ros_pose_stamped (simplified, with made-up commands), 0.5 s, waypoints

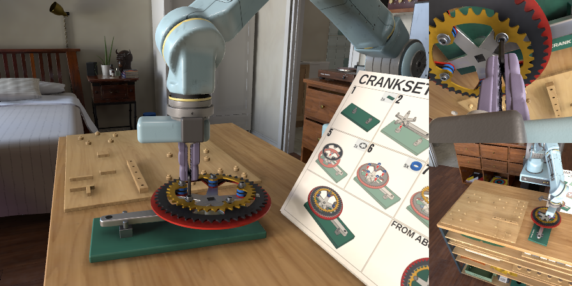R 667 207 950, 1 1 -100, 98 -21 1, 4. Base. Camera 822 714 1156, -34 -89 -29, -93 35 1
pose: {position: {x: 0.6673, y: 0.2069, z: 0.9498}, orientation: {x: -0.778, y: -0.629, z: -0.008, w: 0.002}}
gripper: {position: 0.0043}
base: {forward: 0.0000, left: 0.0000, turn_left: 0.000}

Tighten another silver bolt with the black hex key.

pose: {position: {x: 0.6674, y: 0.2070, z: 0.9427}, orientation: {x: -0.807, y: -0.591, z: -0.008, w: 0.001}}
gripper: {position: 0.0000}
base: {forward: 0.0000, left: 0.0001, turn_left: 0.000}
